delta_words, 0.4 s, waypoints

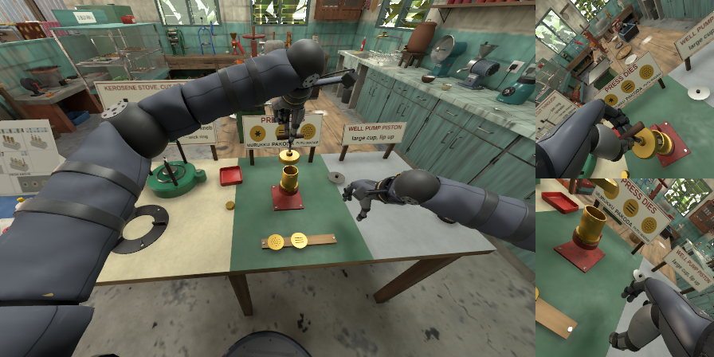R 275 457 358, 0 100 0, -12 0 99, 64, tips 15 7 124, 24 86 125, 6 86 125, -10 40 66, -21 39 59. L 68 263 472, -1 100 -1, 8 -1 -100, 9, tips 15 -35 124, 23 -59 125, 5 -58 125, -10 -42 56, -22 -41 51. Base. Camera 568, 0 68 73, 100 0 0

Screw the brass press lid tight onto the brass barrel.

R right 0 open 1t500500500i500500500r500500500l501500500 L right 13 down 10 away 7 tipaway 0 close 9t503476490i498512496m500512495r500500500l501501501 B500500500
